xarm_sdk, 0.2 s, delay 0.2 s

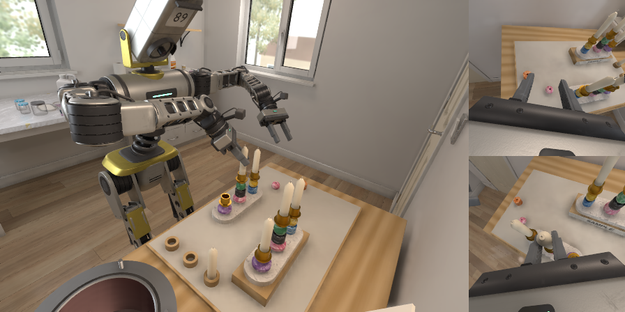R 414 75 1014, 52 42 -74, 63 -77 0, 20. L 421 303 1021, 74 -27 -61, -34 -94 0, 50. Base. Camera 782 -468 1372, -53 70 -47, 77 63 7
right.set_servo_cartesian([413.9, 74.8, 1014.0, -179.9, -41.9, 39.3])
right.set_gripper_position(151)
left.set_servo_cartesian([421.5, 302.6, 1021.2, 179.6, -52.2, -19.7])
left.set_gripper_position(386)
base.move(0.0, 0.0, 0.0)

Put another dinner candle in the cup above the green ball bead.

right.set_servo_cartesian([413.7, 74.8, 1005.6, -179.9, -41.9, 39.3])
right.set_gripper_position(305)
